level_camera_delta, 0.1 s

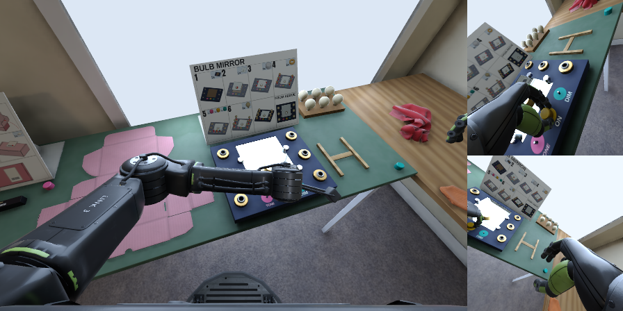R 480 306 260, -1 100 -1, -19 1 98, 45, tips 15 17 124, 24 77 125, 6 77 125, -10 40 66, -21 39 59. L 164 557 304, 4 100 0, -31 1 -95, 18, tips 15 -29 124, 23 -61 125, 6 -63 125, -10 -43 56, -22 -42 51. Base. Head 0 52. Camera 609, 0 78 62, 100 0 0

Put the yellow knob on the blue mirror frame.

R500500500t500500500i500500500m500500500r500500500l500500500 L500503500500500500485t501491498i499502498m500505498r500500500l501501501 B500500500
